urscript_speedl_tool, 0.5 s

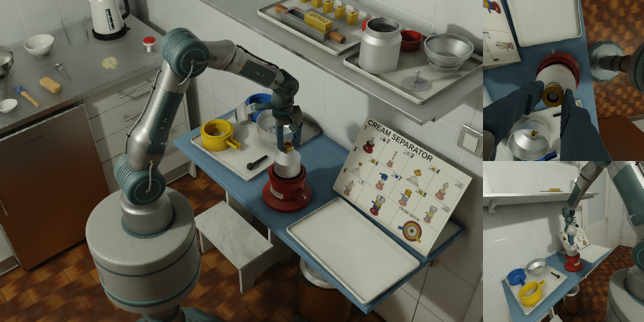R 88 1207 1417, 0 100 -1, -99 0 -16, 35. Base. Camera 1449, -3 67 74, 100 4 0

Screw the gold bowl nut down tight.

speedl(in_tool([-0.029, -0.017, 0.001, 0.00, -0.01, 2.15]), a=5)
rq_move(187)
set_base([0.000, 0.000, 0.000])
